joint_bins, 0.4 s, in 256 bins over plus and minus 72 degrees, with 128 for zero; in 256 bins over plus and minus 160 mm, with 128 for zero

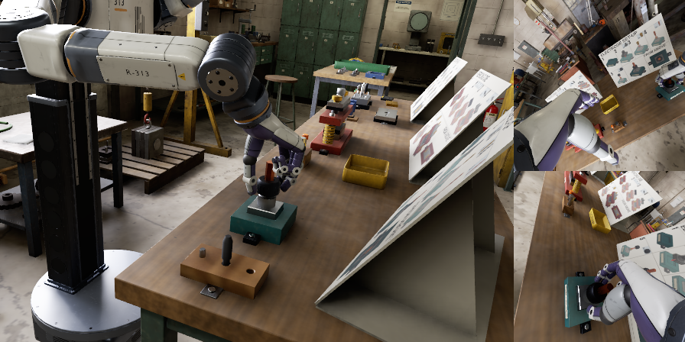R joints 72 50 -68 64 103 -66 -48, 658 -335 931, 0 0 -100, 58 82 0, 46, tips 15 16 124, 24 77 125, 6 77 125, -10 40 66, -22 39 59. L joints 123 9 -82 84 85 -97 75, 517 -59 1269, 0 0 -100, -100 0 0, 96, tips 15 12 123, 21 -106 124, 4 -106 125, -13 -107 122, -28 -104 102. Torso joints 685. Camera 832 -931 1192, -29 89 -36, 93 35 10

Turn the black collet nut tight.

136 107 130 86 133 91 70 96 128 132 128 127 124 128 128 124 128 128 128 128 128 128 128 128 128 128 128 128 128 128 255 128 128 128 128 128 128 128 128 128 128 128 128 128 128 128 128
